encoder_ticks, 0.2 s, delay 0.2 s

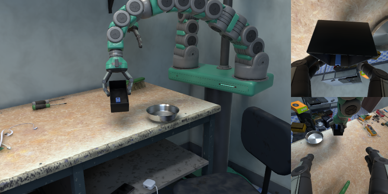R joints 21 -2 20 34 -4 8 15, 527 -226 316, 61 39 -69, 70 -67 24, 126, tips 0 -75 146, 12 74 147, -12 74 147. L joints -21 19 -6 11 -18 25 -1, 751 -31 145, 26 32 -91, -80 60 -2, 69, tips 0 45 145, 12 -41 147, -12 -41 147. Camera 1460 868 491, -66 -68 -31, -71 70 -3
2290,2025,2280,2434,1998,2139,2221,126,0,-75,146,12,74,147,-12,74,147,1805,2262,1979,2177,1844,2333,2041,69,0,45,145,12,-41,147,-12,-41,147

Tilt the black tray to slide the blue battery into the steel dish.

2290,2024,2279,2434,1998,2139,2221,126,0,-75,146,12,74,147,-12,74,147,1773,2230,2053,2217,1951,2326,2104,55,0,27,143,12,-25,145,-12,-25,145
